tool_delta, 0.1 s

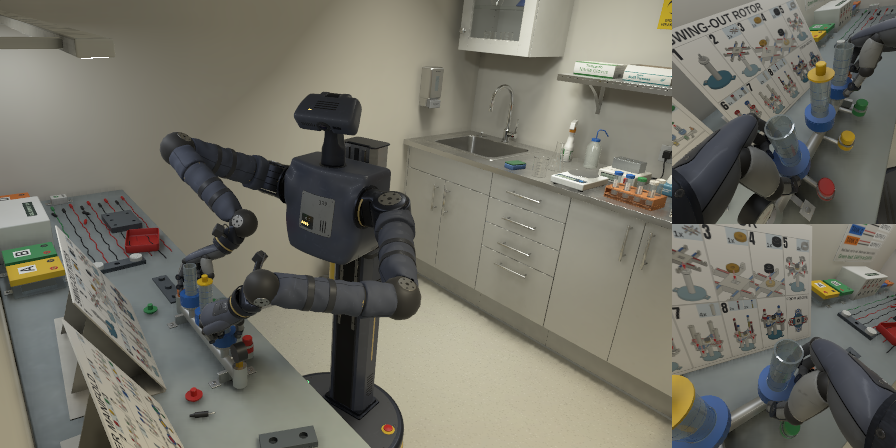R -343 689 1196, -11 91 -40, -97 0 26, 32, tips 15 14 125, 14 78 125, 6 44 67, -10 40 60, -21 40 54. L -228 688 1016, 1 92 40, 100 -1 -2, 32, tips 15 -15 124, 15 -80 126, 7 -44 67, -9 -41 59, -21 -40 54. Base. Camera 793, 1 38 93, 100 -4 0

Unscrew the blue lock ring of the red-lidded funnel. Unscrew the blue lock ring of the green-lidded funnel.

R501503501518500460485t500517498i502482497m500500497r500500499l500501498 L500502501518500459485t501483498i501519497m500500497r499499498l500500499 B500500500
